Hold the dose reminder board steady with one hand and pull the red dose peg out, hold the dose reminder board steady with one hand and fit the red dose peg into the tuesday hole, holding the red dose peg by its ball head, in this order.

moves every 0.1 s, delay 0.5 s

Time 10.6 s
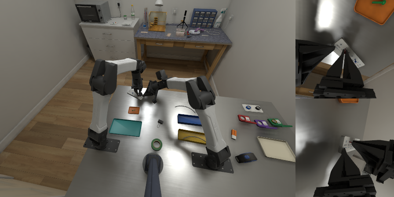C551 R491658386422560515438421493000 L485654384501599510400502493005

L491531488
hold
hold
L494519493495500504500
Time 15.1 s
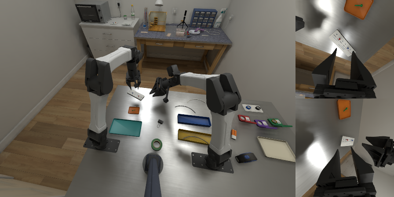C551 R507641375422561514438422494035 L479636383500600509400501493045

done
